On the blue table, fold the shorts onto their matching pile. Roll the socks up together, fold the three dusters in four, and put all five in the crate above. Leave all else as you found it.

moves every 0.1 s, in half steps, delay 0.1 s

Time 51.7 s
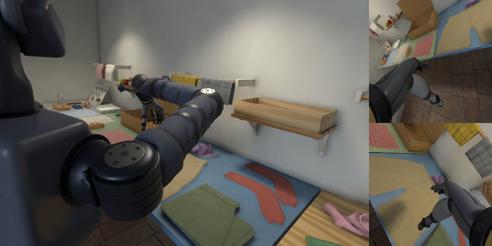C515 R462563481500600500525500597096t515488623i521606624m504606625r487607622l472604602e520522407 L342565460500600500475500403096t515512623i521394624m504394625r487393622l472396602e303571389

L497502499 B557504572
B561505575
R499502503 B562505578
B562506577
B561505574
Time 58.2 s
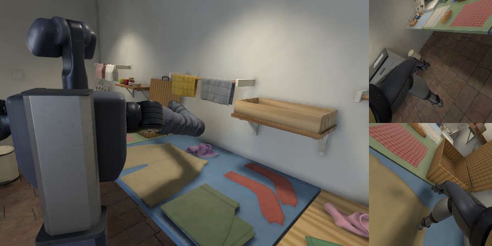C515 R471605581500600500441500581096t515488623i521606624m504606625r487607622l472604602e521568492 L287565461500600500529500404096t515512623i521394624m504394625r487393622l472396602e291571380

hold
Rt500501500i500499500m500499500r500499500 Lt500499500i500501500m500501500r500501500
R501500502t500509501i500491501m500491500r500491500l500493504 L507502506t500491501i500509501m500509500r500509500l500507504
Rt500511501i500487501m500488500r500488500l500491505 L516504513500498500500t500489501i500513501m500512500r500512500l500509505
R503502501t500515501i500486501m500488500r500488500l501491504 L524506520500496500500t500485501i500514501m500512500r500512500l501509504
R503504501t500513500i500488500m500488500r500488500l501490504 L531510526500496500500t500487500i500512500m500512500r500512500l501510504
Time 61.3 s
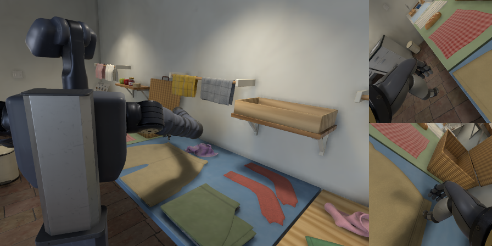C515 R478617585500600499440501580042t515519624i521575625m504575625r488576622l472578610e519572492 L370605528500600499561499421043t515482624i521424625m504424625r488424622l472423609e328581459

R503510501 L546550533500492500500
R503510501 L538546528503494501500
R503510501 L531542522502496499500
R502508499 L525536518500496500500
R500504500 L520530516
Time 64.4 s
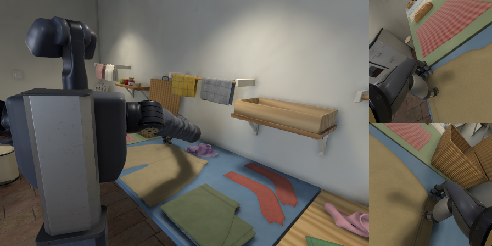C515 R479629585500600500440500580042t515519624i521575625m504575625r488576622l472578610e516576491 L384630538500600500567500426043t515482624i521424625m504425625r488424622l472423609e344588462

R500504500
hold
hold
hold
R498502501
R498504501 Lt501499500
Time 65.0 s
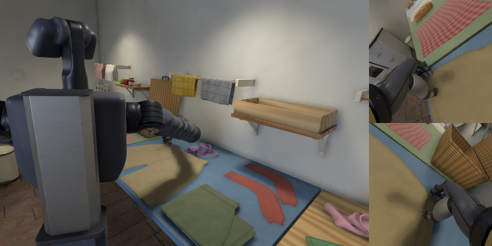C515 R479629585500600500440499580042t515519624i521575625m504575625r488576622l472578610e516576491 L384630539500600500567500426043t515482624i521425625m504425625r488424622l472423609e344588462

Li500501500
R500504500
hold
R501504502
hold
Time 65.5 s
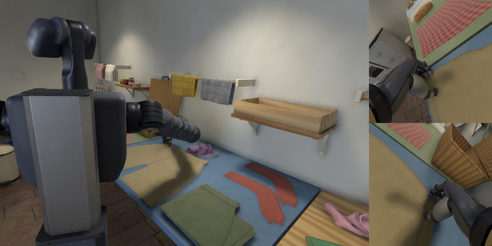C515 R479630585500600501440499580042t515519624i521575625m504575625r488576622l472578610e516577491 L384630538500600500567500426042t515482624i521425625m504425625r488424622l472423609e344588462

R500504500
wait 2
Rt500503500i500497500m500497500r500496500l500498500 Lt500496500i500503500m500503500r500503500l500504500
R500506500t500505500i500495500m500495500r500495500l500497500 Lt500495500i500505500m500505500r500505500l500505500
Rr500495500l500497500 Li500505500r500505500l500505500
Rt500505500i500495500m500495500r500495500l500496500 Lt500495500i500505500m500505500r500505500l500505500
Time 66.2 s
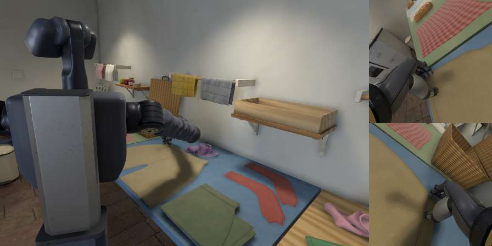C515 R479630585500600501440499580037t515520624i521572625m504572625r488572622l472576610e516577491 L384630538500600500567500426037t515480624i521428625m504428625r488428622l472426609e344588462

Rt500505500i500495500m500495500r500495500l500496500 Lt500495500i500505500m500505500r500505500l500505500
Ri500495500r500495500l500496500 Lt500495500i500505500m500505500r500505500l500505500
R499508503t500506500i500495500m500495500r500495500l500496500 L498508501t500494500i500505500m500505500r500505500l500505500
Ri500494500m500495500r500495500l500495500 Lt500494500i500505500m500505500r500505500l500505500
Rt500507500i500494500m500495500r500495500l500495500 Lt500493500i500506500m500505500r500505500l500505500
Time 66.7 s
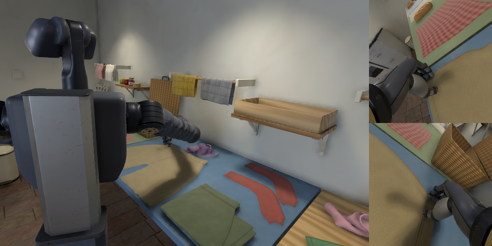C515 R479630585500600501440499580028t515523625i521566626m504566625r488565622l472570610e516577491 L384630538500600500567500426027t515477625i521435626m504435625r488435622l472434609e344588462

R501506502t499508499i500494500m500495500r500495500l500494500 L498508501t500492499i500506500m500505500r500505500l500505500
Rt499508499i500494500m500495500r500495500l500494500 Lt500492499i500506500m500505500r500505500l500505500
R499508503t499508499i500493499m500495500r500495500l500494500 Lt500492499i500506500m500505500r500505500l500505500
Ri500493500m500495500r500494500l500494500 Li500507500m500505500r500505500l500505500
Rt500506500i500493500m500495500r500494500l501494500 Lt500493500i500507500m500505500r500505500l501505500
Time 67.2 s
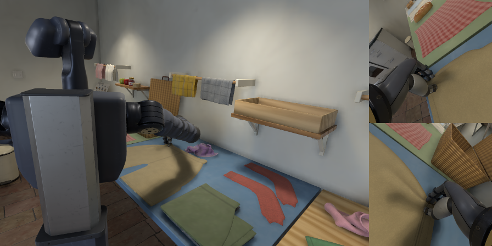C515 R479630585500600501440499580014t515529625i521558626m504559625r488557622l472561610e516577492 L384630538500600500567500426014t515471625i521442626m504442625r488443622l472442609e344588462

Rt500507500i500494500m500495500r500494500l501494500 L498506501t499498500i500508499m500505500r500505500l501505500
Rt500507499i500492498m500495500r500494500l500494500 L498508501i500505499m500505500r500506500l500505500
Rt499504499i500492498m500495500r500494499l500494499 Lm500506500r500506500l500505500
R502510499m500494500l500494499 Lm500506500r500505500l500504500
Rm500494499 Lt500490498i499508498m500502499
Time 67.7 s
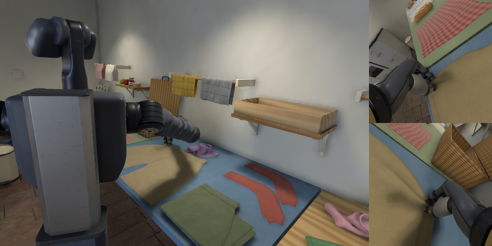C515 R479630586500600501440499580006t516531625i521552626m504553626r487549622l472553610e516577492 L384630538500600501567500426010t516472625i521446627m504448626r487450622l472448609e344588462

Rt500511497m500498498r500499500 Lt501476493i499515495m500505497
Rt502524492i498489495m500495496 Lt503464486i498521491m501508495
Rt503536485i497482492m501492495 Lt504460482i497522489m501510494
Rt504539482i497480490m501490495 L498506501i497519491
Rt504537483
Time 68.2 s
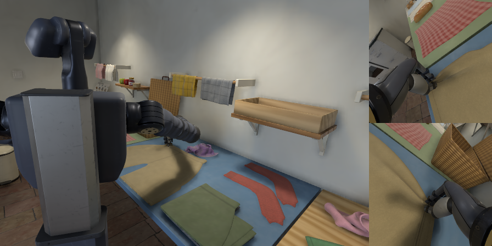C515 R479630585500600501440499580003t515533625i522551626m504551625r487547622l472549609e516577491 L384630538500600500567500426000t517466624i521451625m504451625r487453622l472451609e344588462

Rt504537483 L496508502t503465484
Li497520490m501509495
Ri496479490 Lt503464483
hold
hold
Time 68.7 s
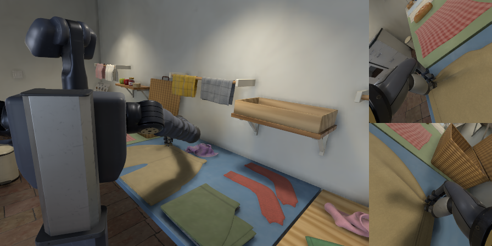C515 R479630585500600501440499580003t516534625i522552626m505551626r487547622l472549609e516577491 L384630538500600501567500426000t517466625i522452625m506451625r487453622l472451609e344588462

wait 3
R501512502
hold
hold
R501510502
hold
hold
R500506500 L498504501498500501500
R502502499 L499498498498502501500
R504494498499500498500 L503488497498504501500
R505486496 L506476493498504501500
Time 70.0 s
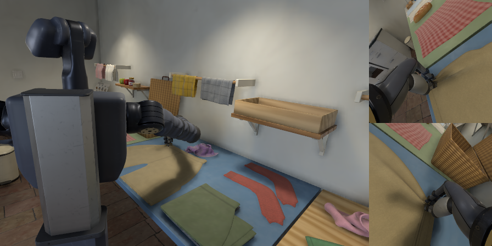C515 R479629585500600500440500580002t516534625i522552626m505551626r487547622l472549609e516576491 L385629538500600500566500425000t517466625i522451625m506451625r487453622l472451609e344588462

R508476492t504537483 L510468487500504500500
R511472489503502501500 L513464484500506500500
R510472487503504503500 L516464482500506500500
R512474488504504505500m500489494 L518466481500506500500
R512474488504502505500 L517468480500506500500
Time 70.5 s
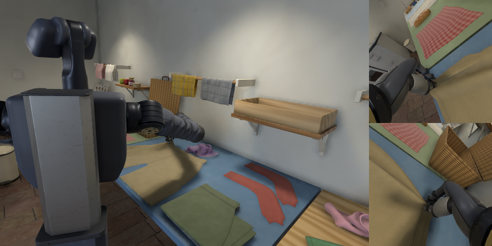C515 R482622583499600503441497581002t516534625i522552626m504552626r487547622l472549609e522574488 L388620534500600500562500421000t517466625i522451625m506451625r487453622l472451609e343586463

R512476486503502503500 L516468480500506500500
R510480487503502503500t504537482i497477489 L513472484
R507486491503502503500m503489495 L511480489498502501500
R505492496i497477489 L508490492
hold
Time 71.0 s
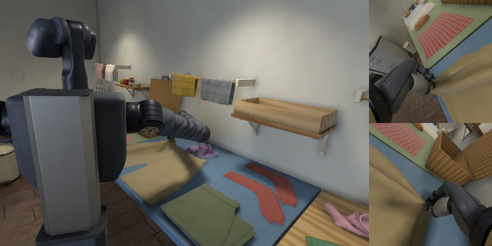C515 R484618580496600506443493582002t515535625i521552626m502551626r487547622l472549609e527573484 L392613530500600499559500419000t517466625i522451625m506451625r487453622l472451609e343585463

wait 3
L500500500
hold
R501498497 L503494497502502499500e494494502
R504494494502500499500 L507486491502504499500
R509488490503500501500 L515474483503506501500e494484507
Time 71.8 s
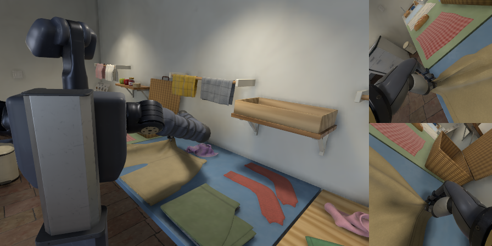C515 R484618580496600506443493582002t516535625i521552626m503551626r487547622l472549609e528573483 L392613529500600500558500419000t517466624i522451625m506451625r487453622l472451609e342584464

R513482484503502503500 L525462472503508501500e492466516
R517478480506502504500 L531456465503508503500e488450522
R519476479506502504500 L532452463505510502500e490444524
R520476476504502505500 L533450460505512502500e495442524
R520478476506502504500 L535454459503512503500e499438524
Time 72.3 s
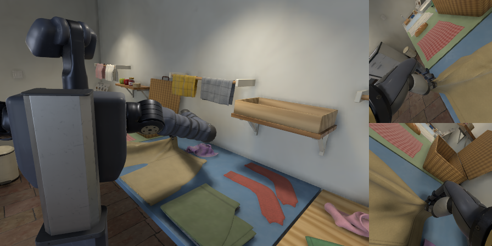C515 R488612575494599510444488582002t515535625i521552626m503551626r487547622l472549609e536569477 L400601521498600504552505414000t517465624i522451625m506451625r487453622l472451609e340571469

R520478476506502504500 L539456458503510503500e506436524
R522480475506502504500 L540458455503510501500e511436521
R523484473504502505500 L541462453503512501500e515436520
R525486472503502503500 L541466453505512502500e523434519
R525488472503502503500 L544472451505510502500e531436517
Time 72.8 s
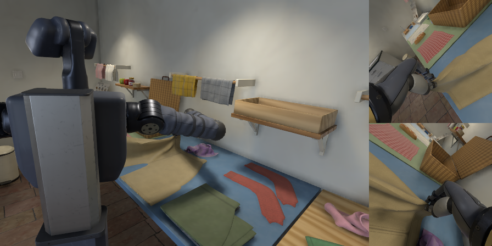C515 R494607568490598515447482582002t515535625i521552626m503551626r487547622l472549609e544561468 L411590509497600509542509410000t518465624i522451625m506451625r487453622l472451609e344553475

R525488472506500504500 L544474449505510502500e538436514
R525490472505500502500 L546478448503510503500e540434513
R525492472503502503500 L545480447503510501500e542430508
R523494473503502503500 L542484450504510500500e547438504
R522494475503500503500 L538486456503508501500e544444501
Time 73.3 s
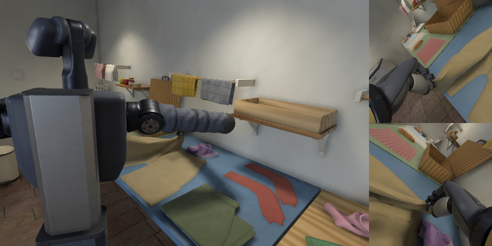C515 R501605561488597520448477582002t515535625i521552626m503551626r487547622l472549609e551549459 L423584495496599514533515407000t518465624i522451625m506451625r487453622l472451609e355536478

R517496480 L529490466503506501500e539456499
R512500486501500502500 L520494476503504501500e525468498
R506498493 L512496486e514480498
R503498497 L504498494500502500500
hold
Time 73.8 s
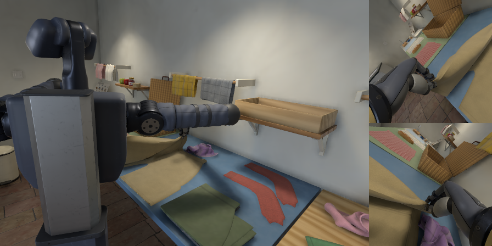C515 R505604557486597522448474582002t515535625i521552626m503551626r487547622l472549609e552541456 L429582488496598517529518406000t518465624i522451625m506451625r487453622l472451609e362528478

R500500500
hold
hold
hold
hold
R498500501
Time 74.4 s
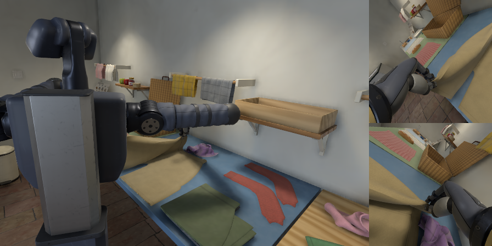C515 R505604557486597521448475582002t515535625i521552626m503551626r487547622l472549609e552541456 L429582488496598517529518406000t518465624i522451625m506451625r487453622l472451609e362528478

R497500503 L498498501 B499500499
R498498505502500499500 L498498505 B497500499
R497498508 L497498508 B496500498
R496498510 L495500509 B495500498
R493498514 L494500511 B494500497
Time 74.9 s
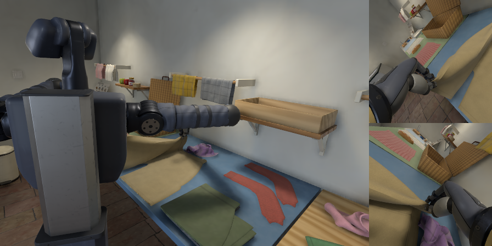C515 R505604557487597522449474582002t515535625i521552626m503551626r487547622l472549609e552544455 L429582489496598517528517406000t518465624i522451625m506451625r487453622l472451609e361528476

R490500517 L493500514500498500500 B493500497
R491500519 L491498515 B491500496
R489498520500498500500 L490498517 B490500496
R486496523 L491498519 B489500495
R485500526 L487500521500498500500 B488500495
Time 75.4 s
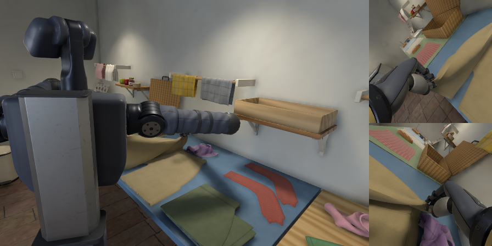C515 R506603557487597522449474582002t515535625i521552626m503551626r487547622l472549609e552554453 L430582489496598517528517406000t518465624i522451625m506451625r487453622l472451609e361528472

R484500529 L486500523 B487500495
R481498532502498499500 L485500526500498500500 B487500494
R479498533 L485500526 B486500494
R480500535500498500500 L484498529500498500500 B485500494
R480500535500498500500 L484498529 B485500493
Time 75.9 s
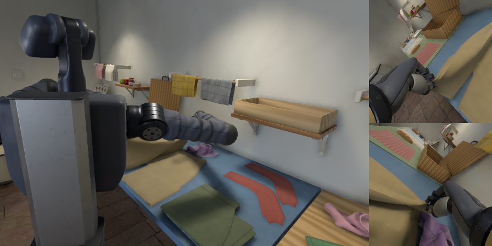C515 R506604556487597522450474582002t515535625i521552626m503551626r487547622l472549609e549564451 L430582489496599517527517405000t518465624i522451625m506451625r487453622l472451609e359528466

R478498535502498499500 L484500529500498500500 B484500493
R477500538502498499500 L483500531500496500500e486494497 B484500493
R475500539500498500500 L483498531 B484500493
R475498539500498500500 L481498532502498499500 B483500492
R476500541500498500500 L481500532 B483500493
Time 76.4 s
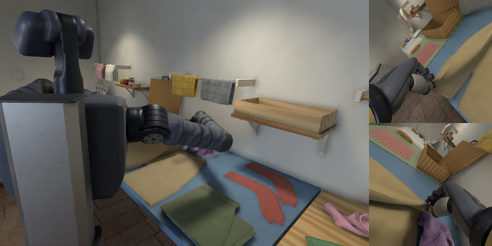C515 R507604556487597522450474583002t515535625i521552626m503551626r487547622l472549609e544570450 L431582489496599516527517405000t518465624i522451625m506451625r487453622l472451609e359528459

R478498540502498499500 L480498530500498500500 B483500493
R475498539502496499500 L480500530500496500500 B484500493
R475498539 L480500530 B484500493
R475500539500498500500 L483500531500498500500 B484500493
R476500536500498500500 L482498529500496500500 B484500493
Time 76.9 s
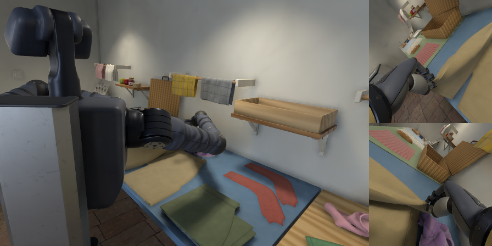C515 R507604556487597522450474582002t515535625i521552626m503551626r487547622l472549609e537572449 L430582489496599517527517405000t518465624i522451625m506451625r487453622l472451609e359529451

R478498535502498499500 L483498527e492492497 B485500493
R479498533502498499500 L485500526500498500500e492492497 B486500494
R476498532 L485498526500498500500e490498498 B487500494
R476500532500498500500 L482498525e488504498 B487500495
R480500530 L483500522500498500500e491506499 B488500495
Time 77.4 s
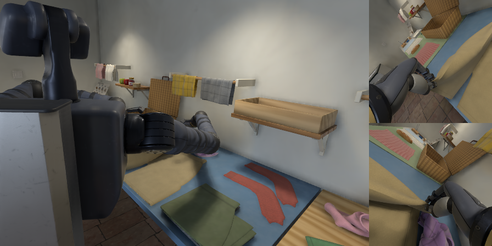C515 R507604556487597522450474583002t515535625i521552626m503551626r487547622l472549609e530570448 L431582489496599516527517405000t518465624i522451625m506451625r487453622l472451609e360528444

R481498527502498499500 L484500520e493502499 B489500495
R484498524 L488500518502498499500 B490500495
R485500521500498500500 L489498515 B491500496
R486498519 L490498513500498500500 B493500497
R485498517 L490500513 B494500498
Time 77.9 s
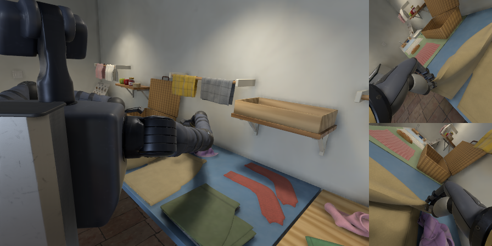C515 R506604556486597522449474582002t515535625i521552626m503551626r487547622l472549609e524567449 L430582488496598517527517405000t518465624i522451625m506451625r487453622l472451609e360529440

R488500514501498497500 L489500511500498500500 B495500498
R491500510 L492500506 B496500498
R494498507500500500500 L495500504 B497500499
R493498505 L496500502
R495500504500500500500 L496498500
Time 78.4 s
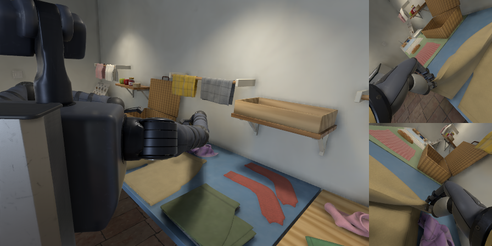C515 R505603556487597522449474582002t515535625i521552626m503551626r487547622l472549609e520564449 L430582488496599517528517406000t518465624i522451625m506451625r487453622l472451609e360529439

hold
hold
hold
hold
hold
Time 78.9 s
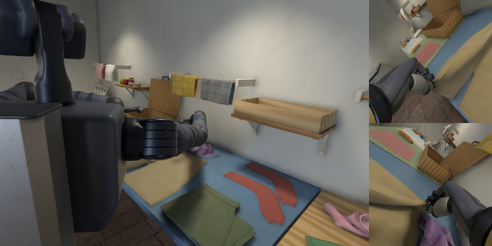C515 R505604557487597522449474582002t515535625i521552626m503551626r487547622l472549609e520564449 L429582488496599517528517406000t518465624i522451625m506451625r487453622l472451609e359529438

hold
hold
hold
hold
hold
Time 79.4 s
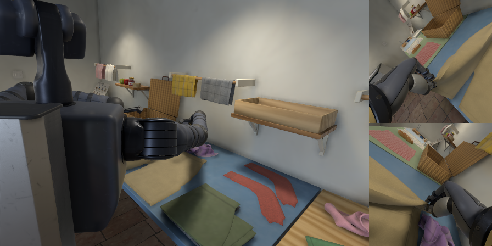C515 R505604557487597522449474582002t515535625i521552626m503551626r487547622l472549609e520564449 L429582488496599517528517406000t518465624i522451625m506451625r487453622l472451609e359529438

R502500495 L506504493
R507502491503500501500 L514508486503502501500
R514504486 L522512475503504501500
R518506481503500503500 L528516469503506501500
R519508477506500504500 L534522462504508500500
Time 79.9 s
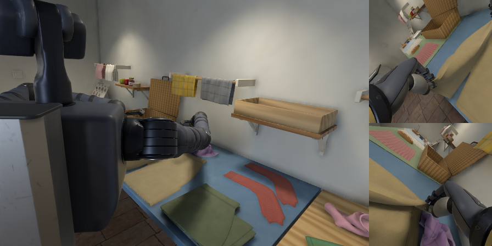C515 R507605554486596524449472582002t515535625i521552626m503551626r487547622l472549609e525568446 L434585484496598518525519405000t518465624i522450625m506451625r487453622l472451609e362531439

R521510474506500504500 L538526456505508502500
R523510473504500505500 L540530455505506502500e537508506
R524512475504500505500 L540532455503508503500
R522514475505500502500 L539532458503508501500e539526505
R520516476505498502500 L537536459504506500500e533556506
